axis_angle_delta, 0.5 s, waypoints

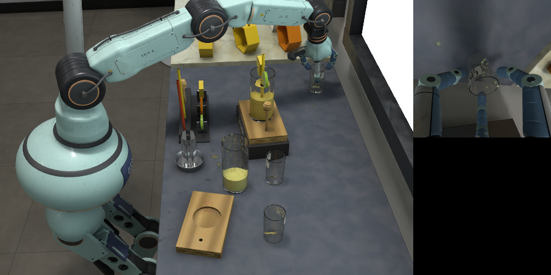R 684 278 79, 16 25 -95, 20 94 28, 59, tips 0 -38 146, 32 19 146, -33 19 147. Base. Camera 306 -1176 997, 0 78 -63, 100 -3 -4

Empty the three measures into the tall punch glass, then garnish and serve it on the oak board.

position: -3.0 -1.1 7.0; rotation: -0.89 0.46 -0.03 0.8; gripper: 6.6; thumb: 0.0 -0.3 0.0; index: 0.3 0.1 0.0; middle: -0.3 0.2 0.0
base: 0.0 0.0 0.0
